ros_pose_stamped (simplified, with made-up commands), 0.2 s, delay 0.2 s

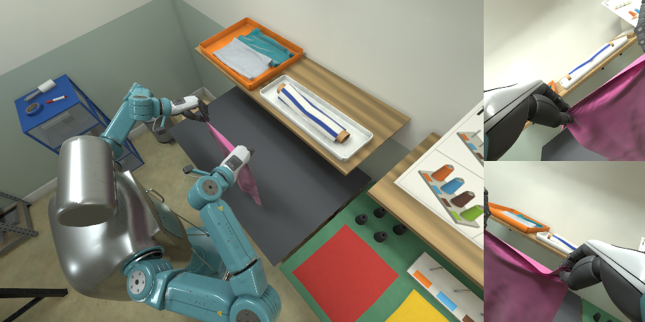R 473 -116 452, 34 37 -87, 92 5 38, 0, tips 13 51 120, 22 53 124, 4 58 126. L 472 111 449, 36 -16 -92, -93 5 -37, 0, tips 14 -41 125, 22 -50 126, 4 -46 124. Base. Camera 318 -464 1073, 20 47 -86, 80 -59 -13
right_pose: {position: {x: 0.4733, y: -0.1161, z: 0.4517}, orientation: {x: 0.640, y: 0.724, z: 0.257, w: 0.005}}
right_gripper: {position: 0.0000}
right_thumb: {thumb_x: 0.0135, thumb_y: 0.0510, thumb_z: 0.1197}
right_index: {index_x: 0.0224, index_y: 0.0533, index_z: 0.1244}
right_middle: {middle_x: 0.0040, middle_y: 0.0578, middle_z: 0.1259}
left_pose: {position: {x: 0.4717, y: 0.1109, z: 0.4492}, orientation: {x: -0.665, y: 0.720, z: -0.183, w: 0.081}}
left_gripper: {position: 0.0000}
left_thumb: {thumb_x: 0.0145, thumb_y: -0.0414, thumb_z: 0.1250}
left_index: {index_x: 0.0217, index_y: -0.0501, index_z: 0.1256}
left_middle: {middle_x: 0.0043, middle_y: -0.0463, middle_z: 0.1235}
base: {forward: 0.0000, left: 0.0000, turn_left: 0.000}

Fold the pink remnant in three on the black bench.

right_pose: {position: {x: 0.4728, y: -0.1148, z: 0.4522}, orientation: {x: 0.640, y: 0.724, z: 0.256, w: 0.006}}
right_thumb: {thumb_x: 0.0188, thumb_y: 0.0704, thumb_z: 0.1089}
right_index: {index_x: 0.0194, index_y: 0.0354, index_z: 0.1155}
right_middle: {middle_x: 0.0048, middle_y: 0.0459, middle_z: 0.1196}
left_pose: {position: {x: 0.4711, y: 0.1124, z: 0.4494}, orientation: {x: -0.664, y: 0.720, z: -0.185, w: 0.081}}
left_thumb: {thumb_x: 0.0192, thumb_y: -0.0774, thumb_z: 0.1059}
left_index: {index_x: 0.0181, index_y: -0.0262, index_z: 0.1133}
left_middle: {middle_x: 0.0048, middle_y: -0.0386, middle_z: 0.1190}
base: {forward: -0.0192, left: 0.1167, turn_left: 0.002}
